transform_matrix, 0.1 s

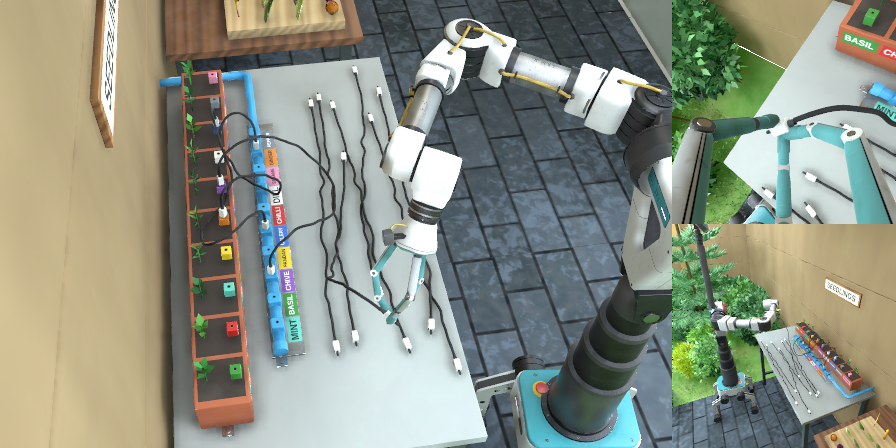R 543 116 1045, 28 51 -82, 22 -86 -46, 9, tips 0 -13 198, -5 8 193, -10 5 197. Base. Camera 644 887 2294, 0 -62 -78, -100 0 0
matrix: 0.933 0.223 0.282 0.543 0.053 -0.861 0.506 0.116 0.355 -0.457 -0.815 1.045; gripper: 0.009; thumb: 0.000 -0.013 0.198; index: -0.005 0.008 0.193; middle: -0.010 0.005 0.197
base: 0.000 0.000 0.000

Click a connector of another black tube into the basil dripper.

matrix: 0.816 0.402 0.415 0.611 0.181 -0.860 0.477 0.123 0.549 -0.314 -0.775 1.044; gripper: 0.043; thumb: 0.000 0.018 0.184; index: -0.027 -0.016 0.177; middle: 0.032 -0.013 0.174
